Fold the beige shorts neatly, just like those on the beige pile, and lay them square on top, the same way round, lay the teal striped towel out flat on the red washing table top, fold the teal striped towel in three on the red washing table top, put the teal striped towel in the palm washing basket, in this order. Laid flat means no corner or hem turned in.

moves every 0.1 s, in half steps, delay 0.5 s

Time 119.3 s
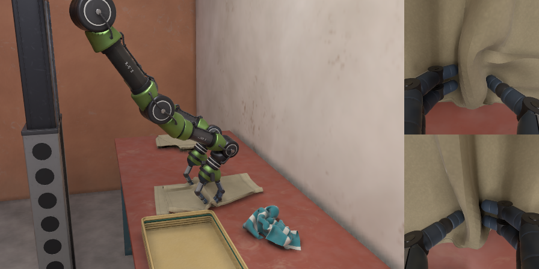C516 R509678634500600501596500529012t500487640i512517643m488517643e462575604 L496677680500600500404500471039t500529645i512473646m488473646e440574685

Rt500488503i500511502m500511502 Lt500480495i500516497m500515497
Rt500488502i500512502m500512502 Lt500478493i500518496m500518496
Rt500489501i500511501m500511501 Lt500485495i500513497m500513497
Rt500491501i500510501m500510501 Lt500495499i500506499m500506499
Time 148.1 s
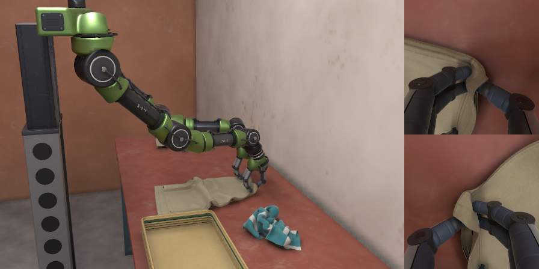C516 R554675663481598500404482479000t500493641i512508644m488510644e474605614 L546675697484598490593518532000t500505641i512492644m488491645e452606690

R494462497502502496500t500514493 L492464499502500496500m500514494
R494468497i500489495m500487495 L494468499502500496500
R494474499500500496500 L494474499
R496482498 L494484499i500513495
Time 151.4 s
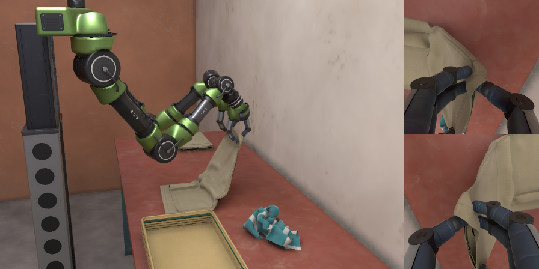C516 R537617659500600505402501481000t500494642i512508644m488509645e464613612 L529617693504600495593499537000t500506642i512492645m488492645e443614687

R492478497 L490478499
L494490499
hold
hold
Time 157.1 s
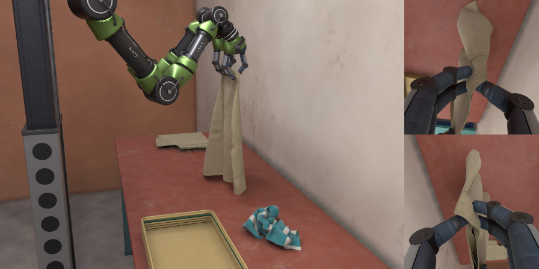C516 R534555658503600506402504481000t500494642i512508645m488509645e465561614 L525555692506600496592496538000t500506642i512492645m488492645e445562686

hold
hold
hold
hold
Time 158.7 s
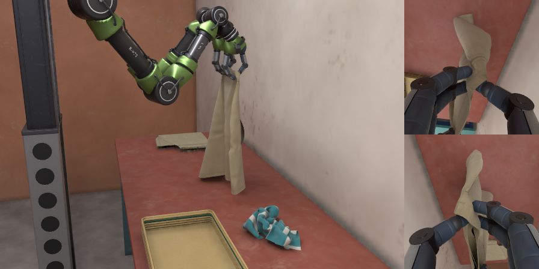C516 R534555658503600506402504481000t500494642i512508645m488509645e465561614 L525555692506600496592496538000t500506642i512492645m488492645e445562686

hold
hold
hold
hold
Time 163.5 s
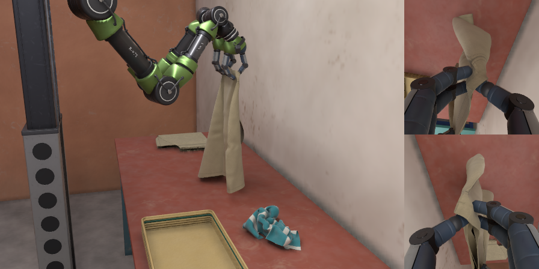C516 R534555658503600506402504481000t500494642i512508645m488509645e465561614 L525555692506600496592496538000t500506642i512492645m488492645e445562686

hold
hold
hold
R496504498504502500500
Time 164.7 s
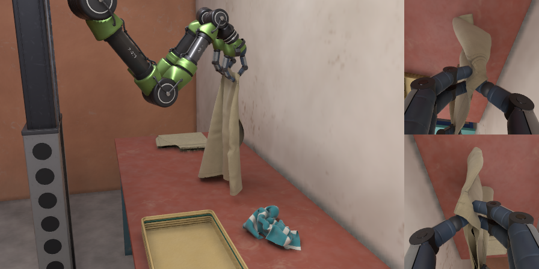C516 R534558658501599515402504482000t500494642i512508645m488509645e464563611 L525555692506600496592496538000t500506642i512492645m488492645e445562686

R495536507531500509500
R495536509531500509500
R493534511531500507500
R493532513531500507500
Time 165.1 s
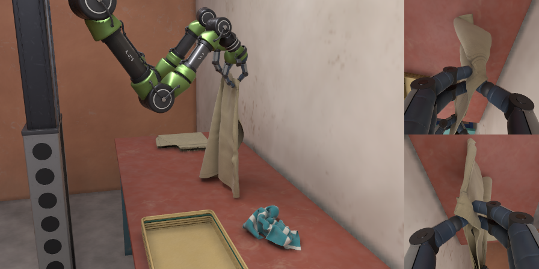C516 R533564659497595530402503483000t500494642i512508645m488509645e461567605 L525555692506600496592496538000t500505642i512492645m488492645e445562686

R493532513529500507500
R493528513527500507500
R493524513523500505500
R493520511519500504500
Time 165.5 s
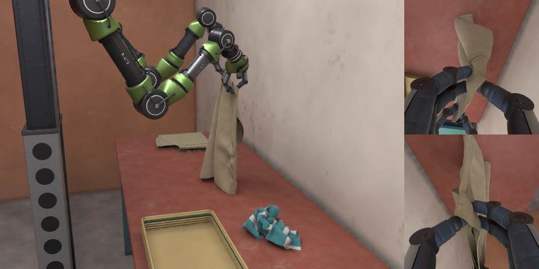C516 R533570661492588548401501483000t500494642i512508644m488509645e456571599 L525555692506600496592496538000t500505642i512492645m488492645e445562686

R495516511516502502500
hold
R496504502
hold
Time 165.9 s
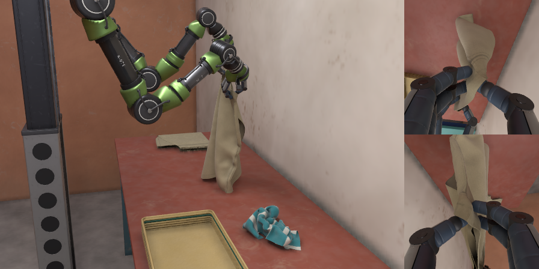C516 R532575663489579560402499483000t500494642i512508644m488509645e453573595 L525555692506600496592496538000t500505642i512492645m488492645e445562686

hold
hold
hold
hold
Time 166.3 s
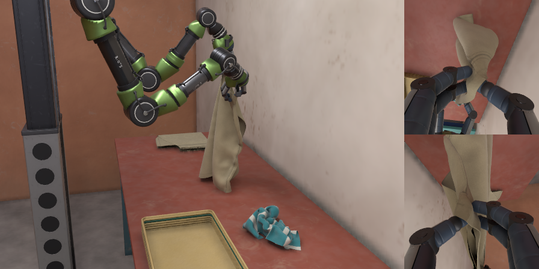C516 R532578665488573567401499483000t500494642i512508644m488509645e450574593 L525555692506600496592496538000t500505642i512492645m488491645e445562686

hold
hold
hold
hold
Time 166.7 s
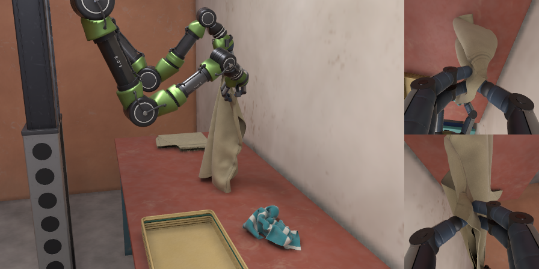C516 R531578665488573567401499483000t500494642i512508644m488509645e449574593 L525555692506600496592496538000t500505642i512492645m488491645e445562686

hold
hold
hold
hold
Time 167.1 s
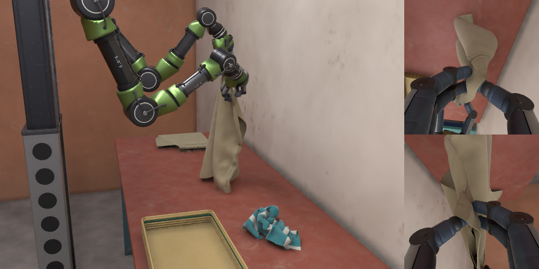C516 R531578665488573567401499483000t500494642i512508644m488509645e449574593 L525555692506600496592496538000t500505642i512492645m488491645e445562686

hold
hold
hold
hold
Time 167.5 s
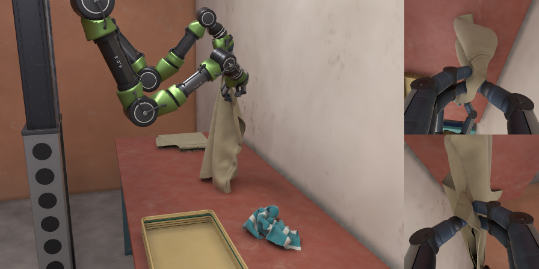C516 R531578665488573567401499483000t500494642i512508644m488509645e449574593 L525555692506600496592496538000t500505642i512492645m488491645e445562686

hold
hold
hold
hold
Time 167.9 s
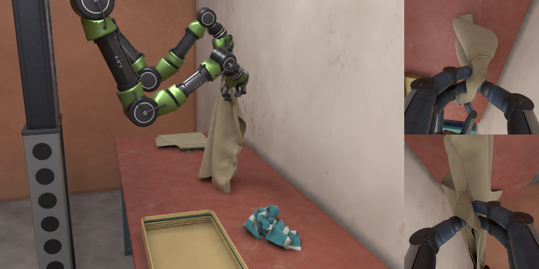C516 R531578665488573567401499483000t500494642i512508644m488509645e449574593 L525555692506600496592496538000t500505642i512492645m488491645e445562686

hold
hold
hold
hold
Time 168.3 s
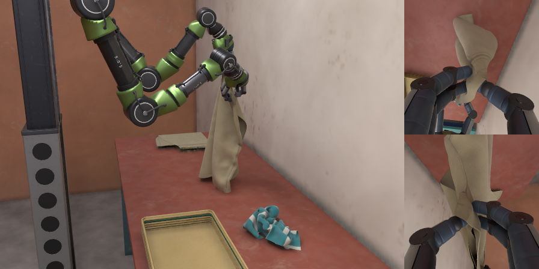C516 R531578665488573567401499483000t500494642i512508644m488509645e449574593 L525555692506600496592496538000t500505642i512492645m488491645e445562686

hold
hold
hold
hold
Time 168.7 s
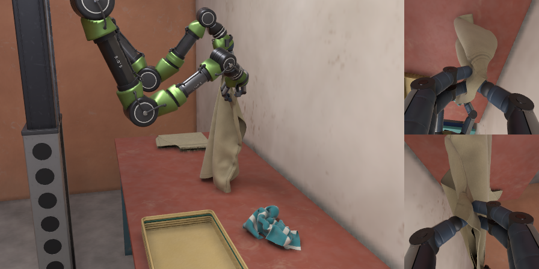C516 R531578665488573567401499483000t500494642i512508644m488509645e449574593 L525555692506600496592496538000t500505642i512492645m488491645e445562686

hold
hold
hold
R497492494494500501500
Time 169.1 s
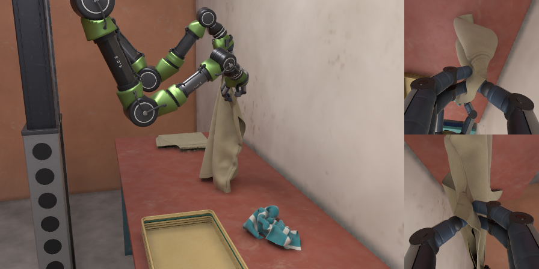C516 R531578665488573567401499483000t500494642i512508644m488509645e449574593 L525555692506600496592496538000t500505642i512492645m488491645e445562686

R499486490488500497500
R501478488481500496500
R500474486477498495500
R502468484473500493500
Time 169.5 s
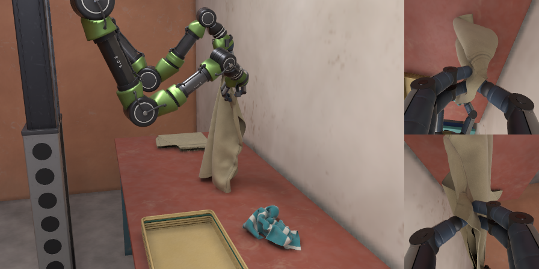C516 R531578665488573567401499483000t500494642i512508644m488509645e449574593 L525555692506600496592496538000t500505642i512492645m488491645e445562686

R502464484471500491500
R500460484469500491500
R500458486467500492500
R501456488465500492500
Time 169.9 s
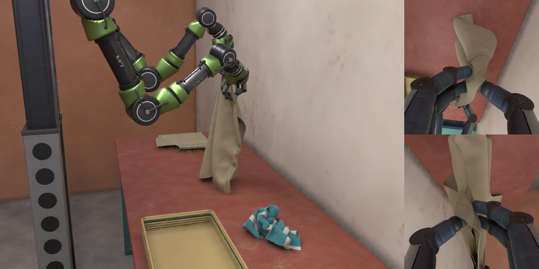C516 R532575664489578561401499483000t500494642i512508644m488509645e451574594 L525555692506600496592496538000t500505642i512492645m488492645e445562686

R499456490465500492500
R499456492467500492500
R497458494467500492500
R498460496469500491500
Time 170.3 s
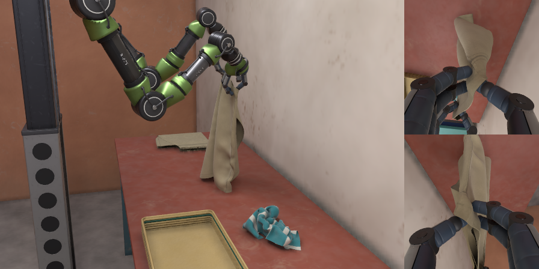C516 R533569660493589546401501483000t500494642i512508644m488509645e456571598 L525555692506600496592496538000t500505642i512492645m488492645e445562686

R498464496473500493500
R498468498477500495500
R498474498481500496500
R498484498488500497500
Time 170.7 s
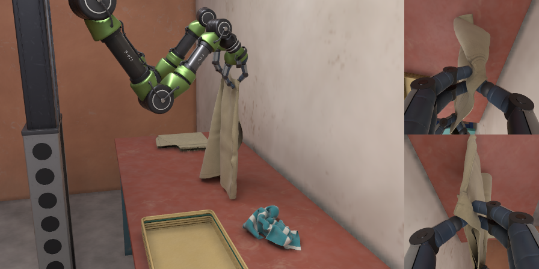C516 R533562658498597526402503483000t500494642i512508644m488509645e461566605 L525555692506600496592496538000t500505642i512492645m488492645e445562686

hold
hold
hold
hold
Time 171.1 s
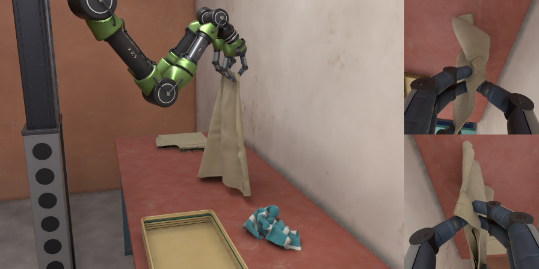C516 R533556658503600509402504482000t500494642i512508644m488509645e465561613 L525555692506600496592496538000t500505642i512492645m488492645e445562686

hold
hold
hold
R498498498
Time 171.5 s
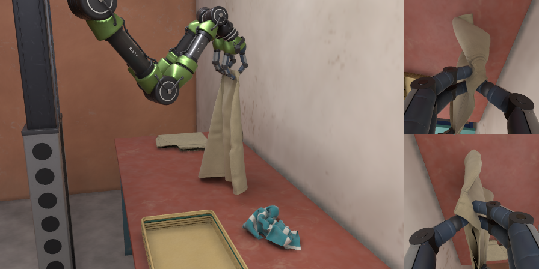C516 R533555658503600506402504482000t500494642i512508645m488509645e465561614 L525555692506600496592496538000t500505642i512492645m488492645e445562686

R500498498 L500498500 B499500500
R502498500 L502496500 B498500500
R504498500 L504496502 B497501500
R506498499 L506496501 B495501500
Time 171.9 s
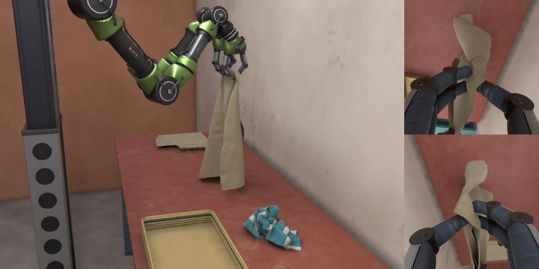C516 R533555658503600506402504482000t500494642i512508645m488509645e465561614 L525555692506600496592496538000t500505642i512492645m488492645e445562686

R510498501 L508498503 B494501499
R512496501 L510498503 B493501499
R516496500 L514496502 B492501500
R518498502500498498500 L519498504 B491501500
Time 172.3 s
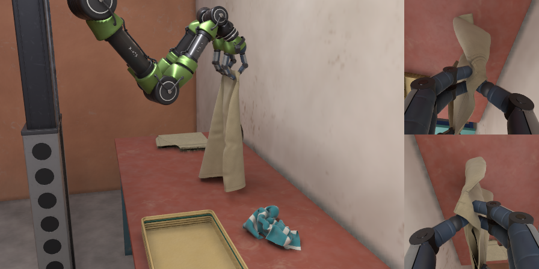C516 R534555658503600506402504482000t500494642i512508645m488509645e465560614 L525555692506600496592496538000t500505642i512492645m488492645e445562686

R522498502 L521498504 B490502499
R525498503 L523498505 B489502499
R527498503 L525496505 B488502499
R527496503 L527496505 B487502499
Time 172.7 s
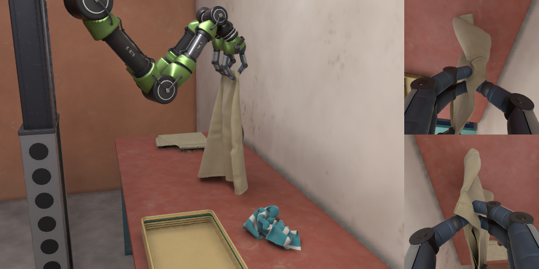C516 R533555658503600506402504482000t500494642i512508645m488509645e463560614 L525555692506600496592496538000t500505642i512492645m488492645e444561686

R528496503 L529498505502498498500 B486502499
R531496505 L529498505 B485502499
R533498504 L531496505 B485502499
R535498504 L533496506500500500500 B485502499
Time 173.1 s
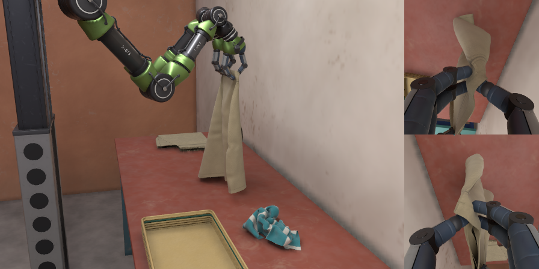C516 R533555658503600506402504482000t500494642i512508645m488509645e460557614 L525555692506600496592496538000t500505642i512492645m488492645e441558686

R537498504 L535496506 B484502499
R539498504 L535498508 B484503499
R537496504 L535498506 B484503499
R535496506 L535498508 B483503499
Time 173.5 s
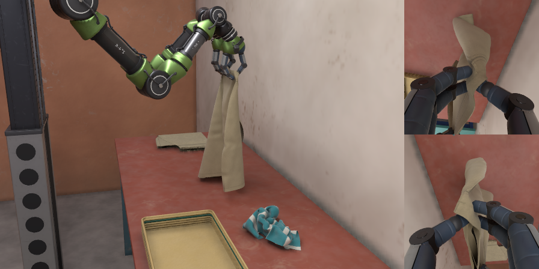C516 R533555657504600506402505482000t500494642i512508645m488509645e457554614 L524555692506600496592496538000t500505642i512492645m488492645e438556685

R537496506 L535498508 B483502499
R535498504502498500500 L533496506 B484502499
R537496504 L535496506500498498500 B484502499
R537498504 L537496506 B484503499
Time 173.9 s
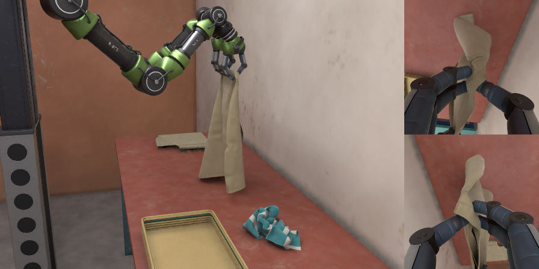C516 R533555657503600506402504482000t500494642i512508645m488509645e454551613 L524555692506600496592496538000t500505642i512492645m488492645e435552685

R537498504 L535498506 B484503499
R533498504 L531496507 B485502499
R531496507 L529498507 B486502499
R531496505 L529496507 B486502499
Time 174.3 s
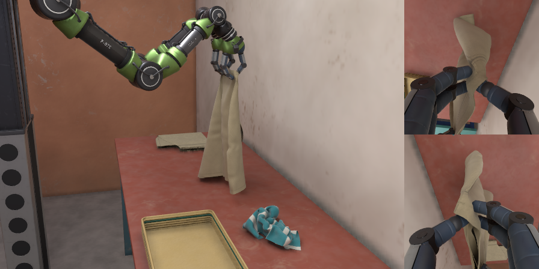C516 R532555657503600506402504482000t500494642i512508645m488509645e451548613 L524555692506600496593496538000t500505642i512492645m488492645e433548684

R530498503 L529498505 B487502499
R528498503 L527496505 B488502500
R526498501 L525498503 B489502500
R523498503 L523496505 B489502499
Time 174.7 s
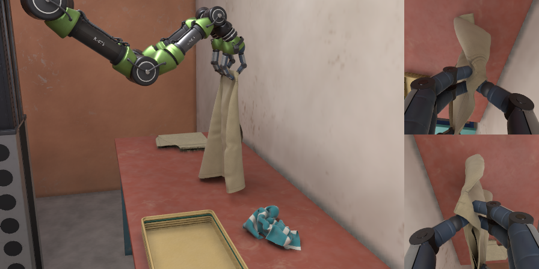C516 R532555657503600506402504482000t500494642i512508645m488509645e447542613 L524555691506600495592496538000t500505642i512492645m488492645e429543684

R520496502 L519498504502498500500 B490502499
R518496502 L516496502 B491501499
R514496500 L512496503 B493501500
R514498498 L510498501 B494501500
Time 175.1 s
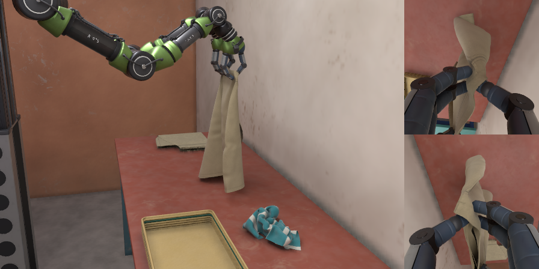C516 R532555657503600506402504482000t500494642i512508645m488509645e445539613 L524555692506600495592496538000t500506642i512492645m488492645e427539684

R510498499 L510498501 B495501500
R508498499 L508498501 B496500500
R504496500
hold
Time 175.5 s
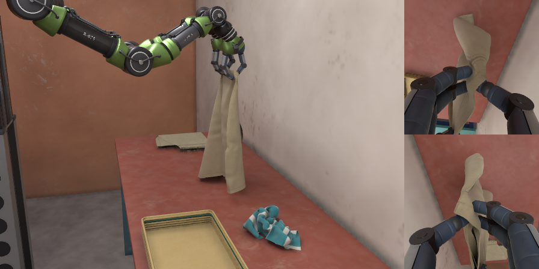C516 R532555657503600506402504482000t500494642i512508645m488509645e443534612 L524555692506600496592496538000t500506642i512492645m488492645e425535683

L498496500
R498498498
hold
hold
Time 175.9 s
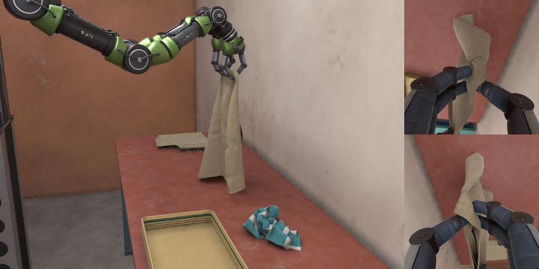C516 R533555657503600506402504482000t500494642i512508645m488509645e442533612 L524555692506600496592496538000t500506642i512492645m488492645e424533683

hold
L496498498
hold
hold
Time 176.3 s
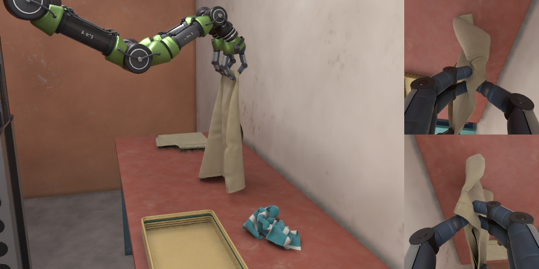C516 R533555657503600506402504482000t500494642i512508645m488509645e442533612 L525555692506600496592496538000t500506642i512492645m488492645e424533683

hold
hold
hold
hold
hold
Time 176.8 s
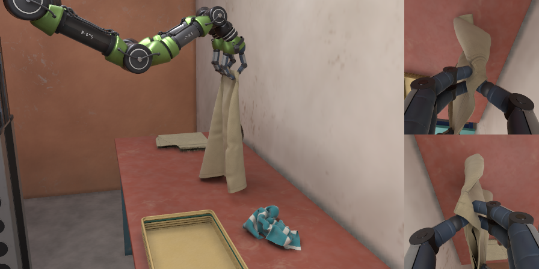C516 R533555657503600506402505482000t500494642i512508645m488509645e442533612 L525555692506600496592496539000t500506642i512492645m488492645e424533683

R496498498
hold
hold
hold
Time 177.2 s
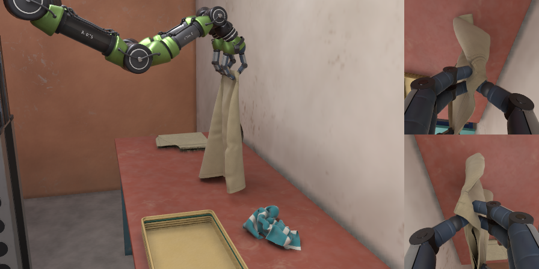C516 R533555657503600506402505482000t500494642i512508645m488509645e442533612 L525555692506600496592496539000t500505642i512492645m488492645e424533683

hold
hold
hold
hold
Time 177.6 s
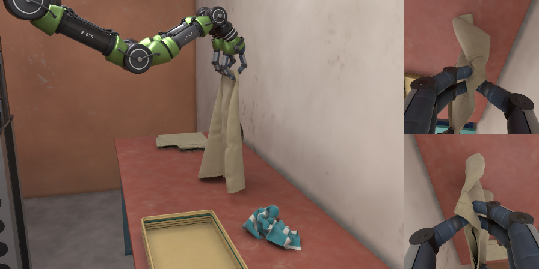C516 R533555657503600506402505482000t500494642i512508645m488509645e442533612 L525555692506600496592496539000t500505642i512492645m488492645e424533683

hold
hold
hold
hold
hold
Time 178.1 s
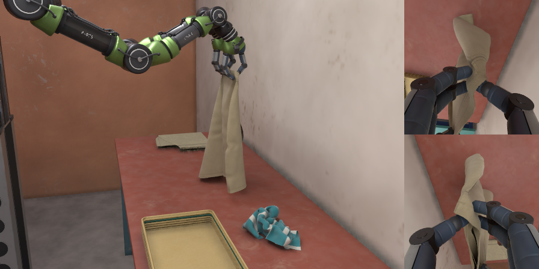C516 R533555657503600506402505482000t500494642i512508645m488509645e442533612 L525555692506600496592496539000t500505642i512492645m488492645e424533683

hold
hold
R496510498 L494510501
R496524498 L494524501
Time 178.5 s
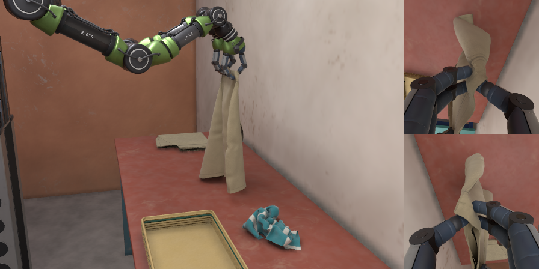C516 R533555657503600506402505482000t500494642i512508645m488509645e442533612 L525555692506600496592496539000t500505642i512492645m488492645e424533683

R494538497 L492538499
R494542497 L492542499
R492546497 L490546499
R489548495500498498500 L488548497
R485550496 L483550496
R479550494 L479550494
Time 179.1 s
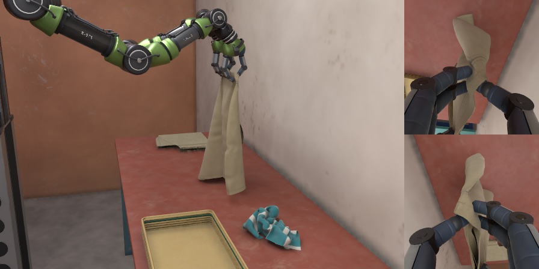C516 R533558658503600507402505482000t500494642i512508645m488509645e442534612 L525558692506600496592496539000t500505642i512492645m488492645e424534683

R473550493 L471550493
R465552490 L463550492
R454552487 L454552489
R446554484 L448554488
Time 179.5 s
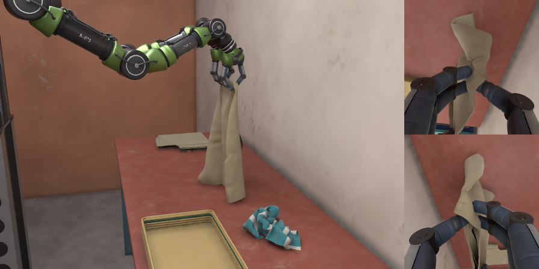C516 R531568657504600506402505482000t500494642i512508645m488509645e439539611 L523568691506600496592496539000t500506642i512492645m488492645e420540683

R440554483 L440554485
R433554481 L432554484
R427554480 L426554482
R423556479 L421556481
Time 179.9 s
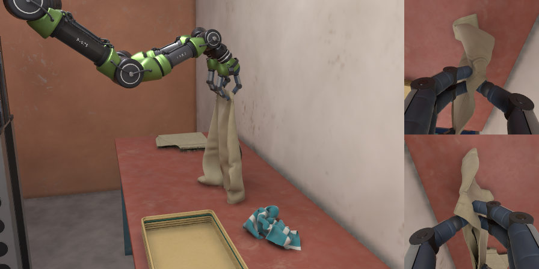C516 R527576656504600506402505481000t500494642i512508645m488509645e435545609 L519576690506600496592496538000t500506642i512492645m488492645e416545682

R421558479 L421558481
R421558479 L421560481
R425562478 L425562480
R427564480 L428564482500500500500
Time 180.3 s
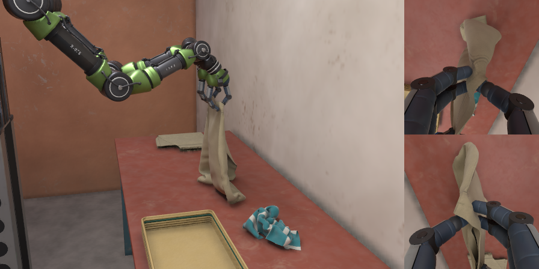C516 R515588653504600507402505481000t500494642i512508645m488509645e423558604 L506588687507600496592495539000t500506642i512492645m488492645e403559681

R430566482500500500500 L430566482
R430566482 L432566484500500498500
R431568482500500498500 L430568482
R429568480 L430568482
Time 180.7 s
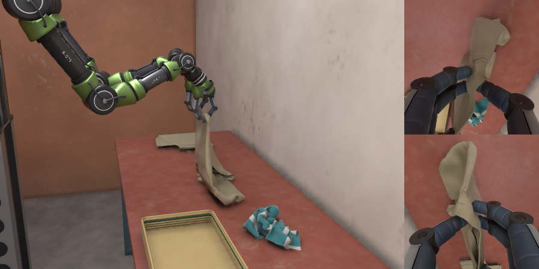C516 R503597650504600507402506481000t500494642i512508645m488509645e414566600 L494597684507600496592495539000t500505642i512492645m488492645e393566680

R429568480 L430568482502500498500
R429568480502500498500 L430568482
R431568482 L430568482
R430568482 L430568484500498498500
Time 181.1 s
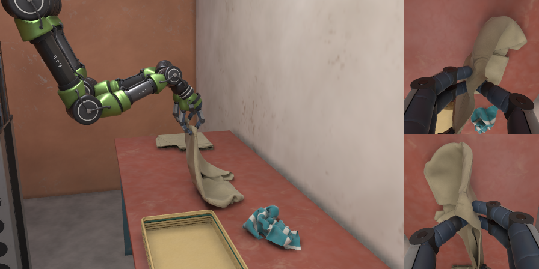C516 R490609646505600507402506482000t500494642i512508644m488509645e401573594 L482609681507600496592495538000t500506642i512492645m488492645e379573679

R430566482500500498500 L430566484
R430566482 L430564484500500498500
R431564482 L430564482502500498500
R431562482502500498500 L430564482502500498500
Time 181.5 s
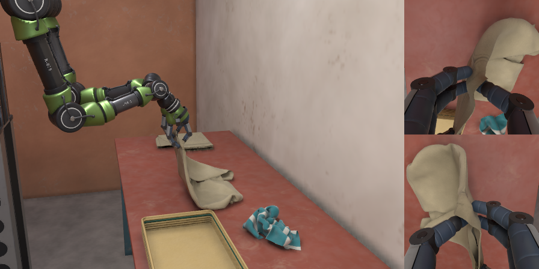C516 R476623643506600507402507482000t500494642i512508644m488509645e386579585 L468623677508600497592494538000t500506642i512492645m488492645e361579678

R431560482502500496500 L431562482502500498500
R431558482 L432560484502500496500
R433558481502502496500 L434558483
R436556483502502496500 L436556483500500496500
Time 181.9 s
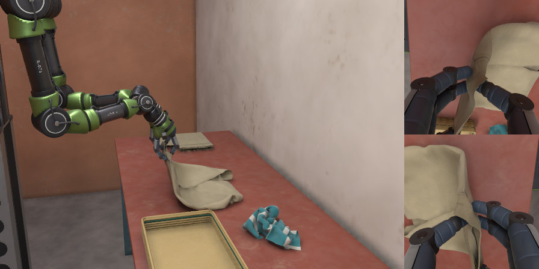C516 R464636640507600507402508482000t500494642i512508644m488509645e376580578 L456635674510599497592492539000t500506642i512492645m488492645e348581679

R436554483502500496500 L438554485500500496500
R440552483 L438552485502500496500
R442550484502500496500 L440550485502500496500
R444548484 L442546486502500496500
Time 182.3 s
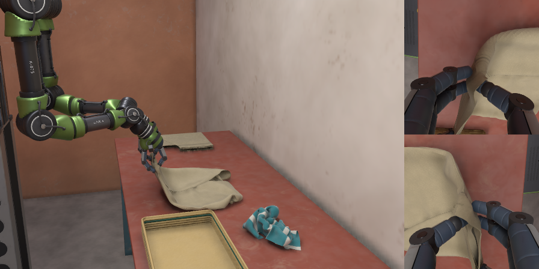C516 R452646636509599508402511482000t500494642i512508644m488509645e367581570 L444646671512599498592490539000t500506642i512492645m488492645e337581681

R444544484 L446544486
R448542486502500498500 L448542488500498498500
R450540486502500496500 L450540488500500496500
R454536487 L452538489
